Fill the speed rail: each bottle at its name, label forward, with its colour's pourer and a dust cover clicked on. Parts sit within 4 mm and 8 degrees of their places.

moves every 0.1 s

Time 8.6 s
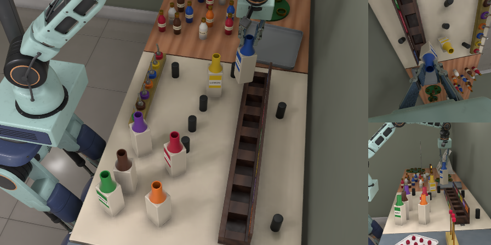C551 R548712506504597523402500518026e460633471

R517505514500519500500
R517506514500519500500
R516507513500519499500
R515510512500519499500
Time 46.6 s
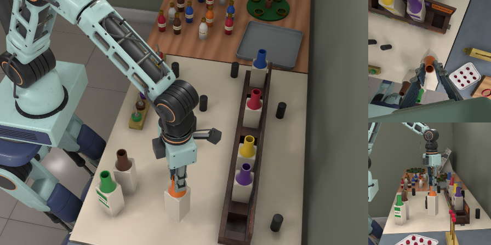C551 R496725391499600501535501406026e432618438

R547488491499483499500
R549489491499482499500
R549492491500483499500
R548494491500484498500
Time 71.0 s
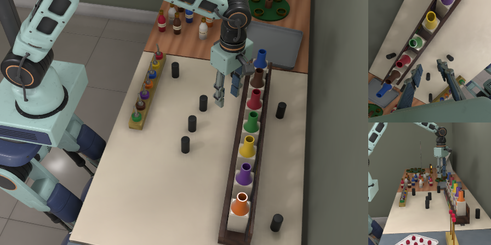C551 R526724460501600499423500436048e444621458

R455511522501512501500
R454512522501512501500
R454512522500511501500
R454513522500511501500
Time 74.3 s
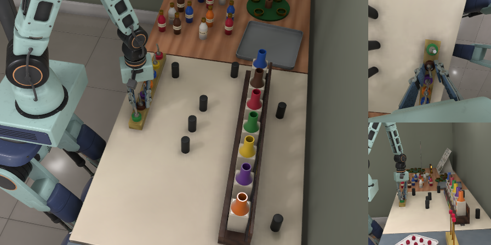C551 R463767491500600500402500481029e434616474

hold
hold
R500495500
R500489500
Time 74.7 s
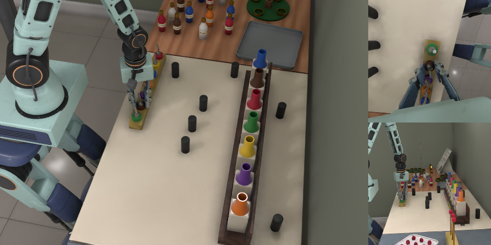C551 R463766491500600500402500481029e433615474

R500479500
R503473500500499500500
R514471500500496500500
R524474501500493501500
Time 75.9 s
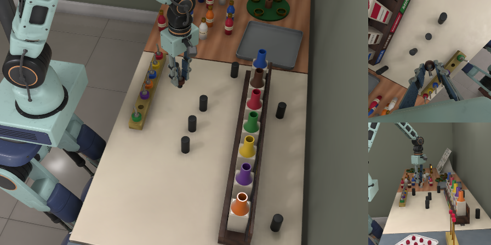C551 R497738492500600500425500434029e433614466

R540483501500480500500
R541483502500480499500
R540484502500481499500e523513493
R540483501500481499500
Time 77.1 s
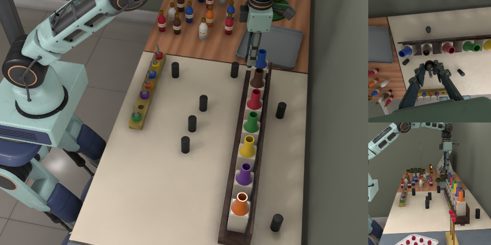C551 R550718494499600500500500400029e468642466

R524503501500494499500
R512506501
R505504500
R501502500500500499500
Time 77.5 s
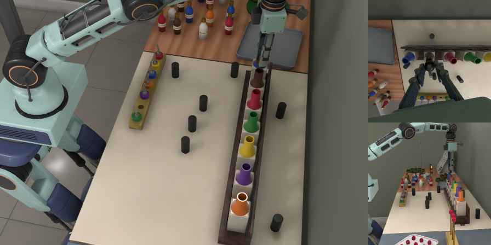C551 R556720494499600500506500400029e473650469

R500500500
hold
hold
hold
R500503500
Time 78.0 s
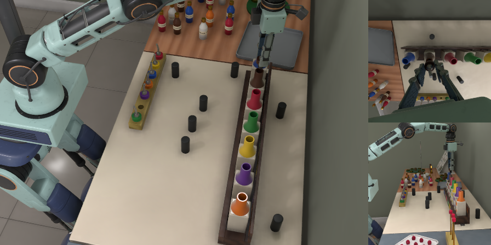C551 R557720494500600500506500400029e473649468

R500506501
R500511501
R500514501
R500517500
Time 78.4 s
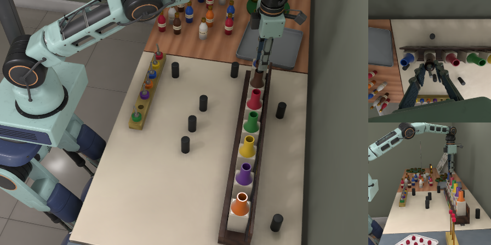C551 R556725495500600500506500400029e473650468

R500517500
R500517500
R500516500
R500515500
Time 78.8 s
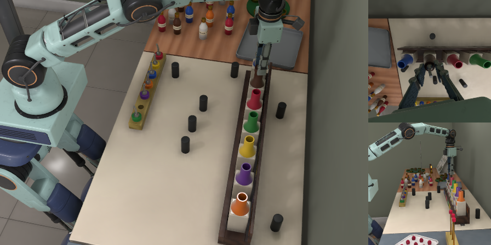C551 R556729495501600500506500400029e473651468

R500518500
hold
hold
R501512499
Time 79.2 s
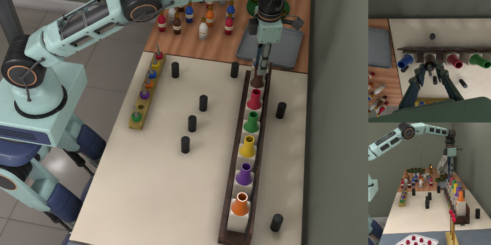C551 R556729495501600500506500400029e473650468

R501506499
R500501499
R500498500
R499497500
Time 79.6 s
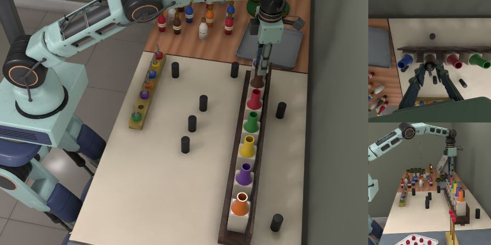C551 R557729495500600500506500400029e473650468

hold
R500497500
hold
hold
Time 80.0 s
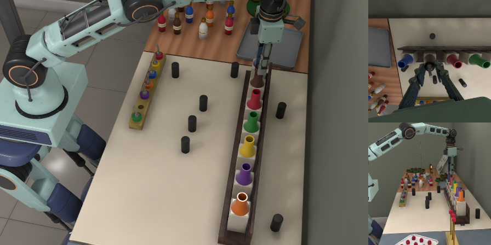C551 R557728495500600500506500400029e473650468

R500501500
R500503500500500500518
hold
R500500500
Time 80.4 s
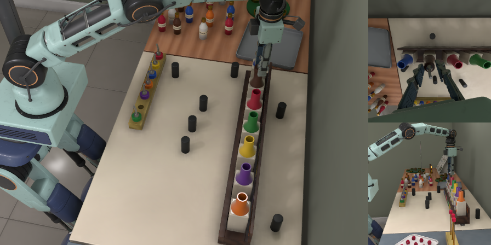C551 R557729495500600500506500400043e473650468

hold
hold
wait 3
R499494500
R499486500
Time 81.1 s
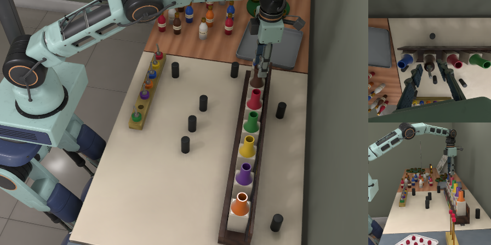C551 R556728495500600500506500400047e473650468

R500473500
R499463500
R492461499
R483465498
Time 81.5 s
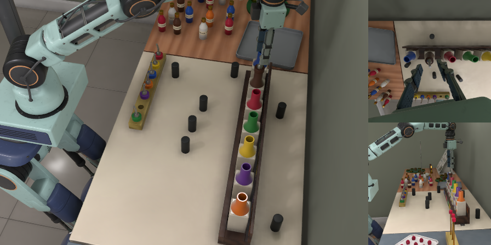C551 R555714494500600500506500400047e471647469

R471475495500499501500e477469486
R461487493500499502500e470463481
R453500491500499502500e463461481
R449509492500499502500e461464485
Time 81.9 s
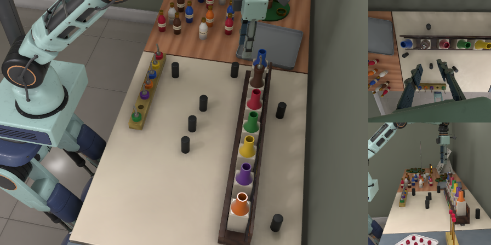C551 R539708492499600500507500400047e458631462

R449516493500499503500
R449519492499498503500
R449522492499498503500
R450522492500498503500
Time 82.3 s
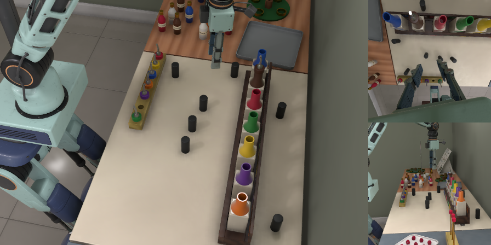C551 R517715488497600499510500400047e442619459

R451523492500499504500
R452522492500499504500
R452522492500498503500
R451522492500498503500
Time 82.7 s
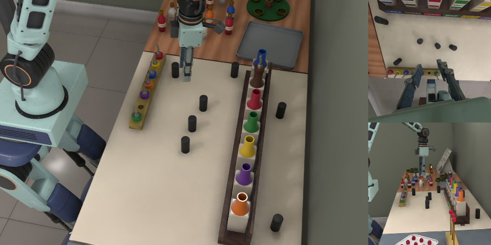C551 R496725485493600499512500401047e429613459

R451523492499499503500
R453523493499499502500
R453525492500498502500
R454526492500499502500
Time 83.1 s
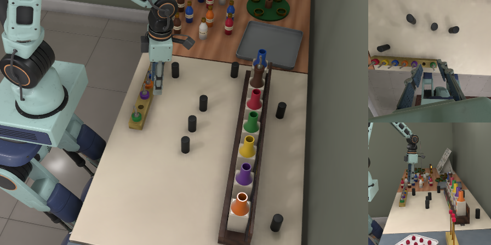C551 R475736482490599499514500401047e419609461

R461527493
R469526495500500502500
R480520497
R490514499
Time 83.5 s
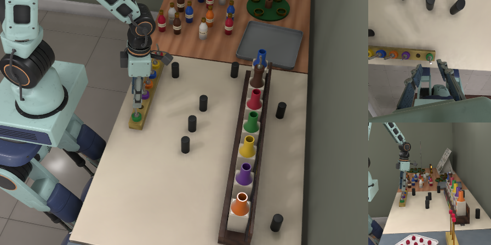C551 R461747479488599499514500401047e417609461

R496507500
hold
hold
R501500500
hold
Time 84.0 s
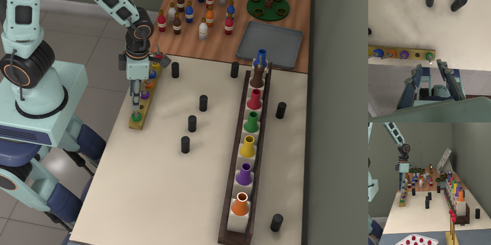C551 R460749479488599499514500401047e419610461

hold
hold
R500505500
R501511499
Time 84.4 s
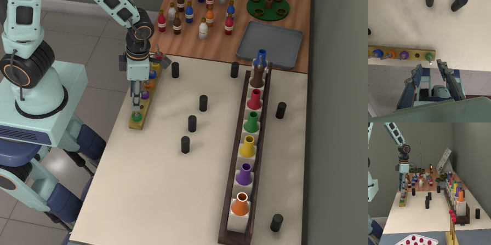C551 R460750479488599499514500401047e420610461

R501519499
R500526500
R500529500
R500528500e531513497
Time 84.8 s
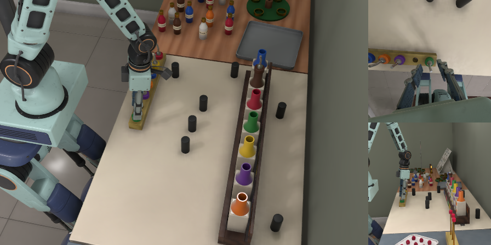C551 R461761479487599499514500401047e432614459

R499521500e523511498
R499514500500499499460e514507501
R500507500500500499460e507504502
R501504500499500500460e504502501
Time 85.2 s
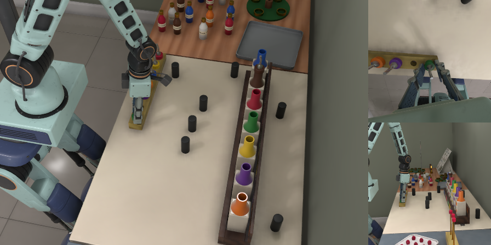C551 R460767479488599498515500401030e439617459

R501502500500500500466e501501501
hold
hold
hold
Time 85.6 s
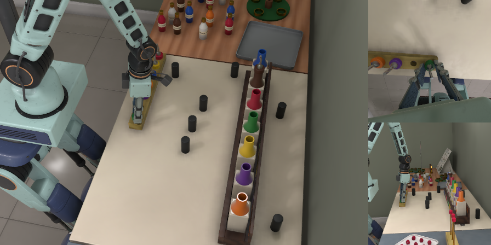C551 R461767479488599498515500401029e439618459

hold
hold
R500495500
R500488500
R501479499
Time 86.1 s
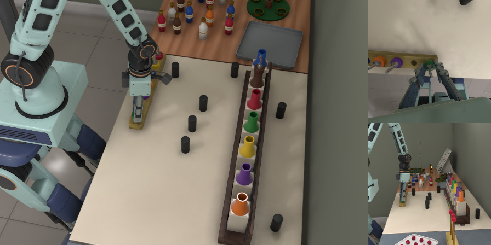C551 R461764479488599498515500401029e436616459

R504472499
R514471496500499500500
R526472492500498500500
R537473488500497501500
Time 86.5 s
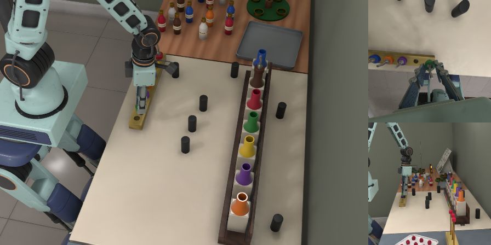C551 R467752477488599498516500401029e427612458

R543474486500496501500
R545476485500494500500
R546476485499493499500
R546478485499493499500
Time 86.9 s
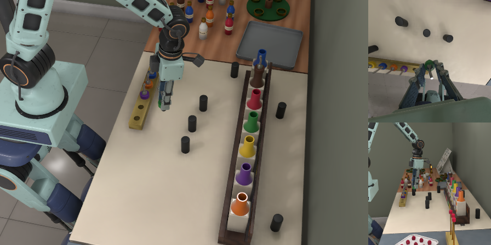C551 R486741471488599497524500403029e430614455

R546479486500493499500e520510487
R547479485500492500500
R547479485500492500500
R547480485500492499500
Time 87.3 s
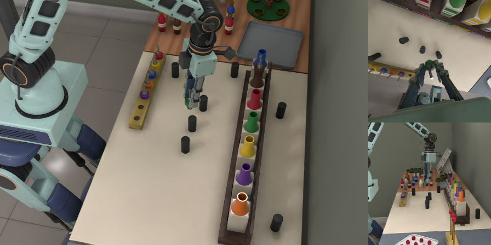C551 R506732464488599496535501406029e440619449

R547480485500493499500
R547479485500493499500
R547480485500493499500
R547482485499493499500
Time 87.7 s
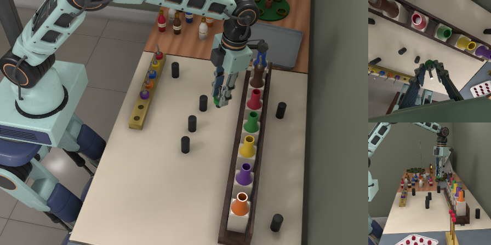C551 R526723458488599495545501411029e451627447

R548484485499494499500
R543490487500496499500
R537496488500497499500
R524502492
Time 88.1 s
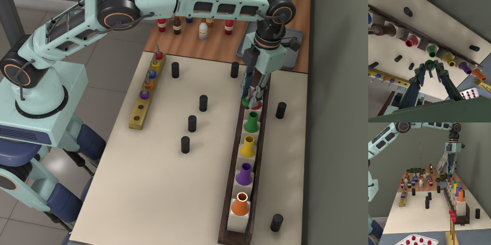C551 R544718452489599494551501414029e465641447

R512506497
R504505499
hold
hold
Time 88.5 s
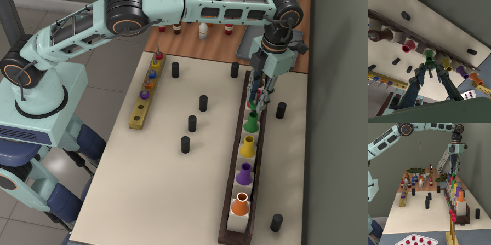C551 R547720451490599494552500414029e467644448

hold
hold
R501502500
R501505500
R501511500
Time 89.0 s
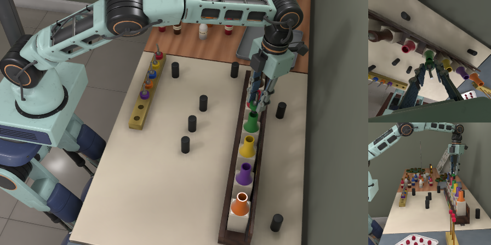C551 R548721451490599494551500414029e468644447

R500515500
R500516500
R500516499
R500517500
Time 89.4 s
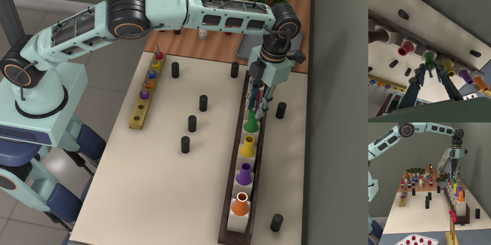C551 R548728451490599494551500414029e468646447

R500516500
R500515500
R500517500
R500518500
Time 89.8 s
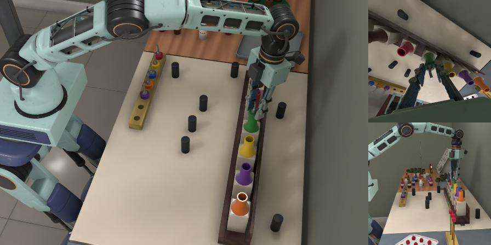C551 R548729451491599493551499414029e469646447

hold
hold
R501511500
R501505500
